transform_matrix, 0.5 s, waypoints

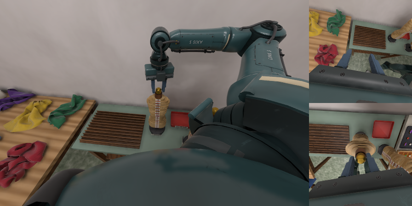R 365 -307 1116, -1 0 -100, -51 -86 0, 36. L 450 249 1178, 40 -50 -77, -78 -63 0, 53. Base. Head -40 47. Camera 90 -51 1431, 52 -44 -74, -64 -76 0
right matrix: 0.861 -0.508 -0.005 0.365 -0.508 -0.861 0.001 -0.307 -0.005 0.001 -1.000 1.116; gripper: 0.036
left matrix: 0.480 -0.780 0.402 0.450 -0.601 -0.626 -0.497 0.249 0.639 -0.003 -0.769 1.178; gripper: 0.053
base: 0.000 0.000 0.000
head: -0.700 0.826

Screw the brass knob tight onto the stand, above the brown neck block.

right matrix: 0.603 -0.798 -0.004 0.365 -0.798 -0.603 0.004 -0.307 -0.006 0.000 -1.000 1.116; gripper: 0.012
